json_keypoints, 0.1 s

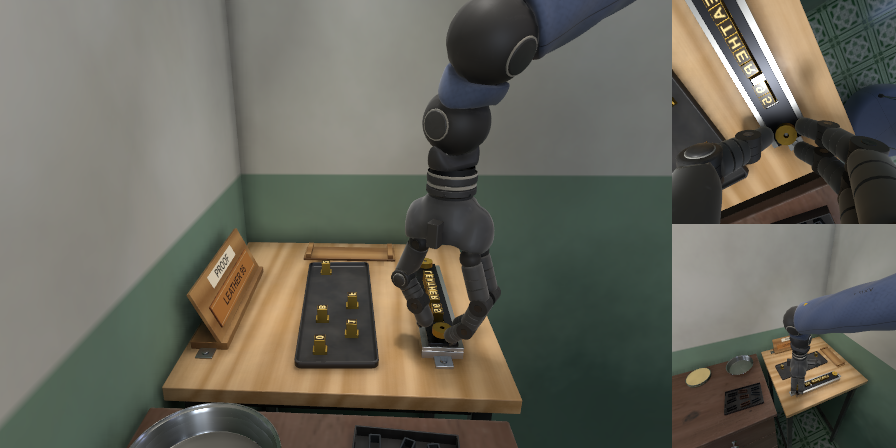R 748 -184 52, 0 0 -100, -100 -3 0, 23, tips 0 -23 177, 15 22 178, -15 23 178. Base. Camera 530 341 406, 56 -75 -36, -80 -60 -1
{"arm": {"points": [748.1, -185.0, 171.9, 769.6, -183.9, 51.9, 726.5, -185.1, 51.9], "thumb": [0.0, -23.2, 176.7], "index": [15.2, 22.1, 177.6], "middle": [-15.2, 22.8, 178.5]}, "base": [0.0, 0.0, 0.000]}

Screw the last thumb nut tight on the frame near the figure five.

{"arm": {"points": [748.2, -184.2, 171.4, 767.1, -173.9, 51.4, 728.5, -193.2, 51.4], "thumb": [0.0, -23.3, 176.6], "index": [15.2, 22.2, 177.6], "middle": [-15.2, 22.6, 178.5]}}
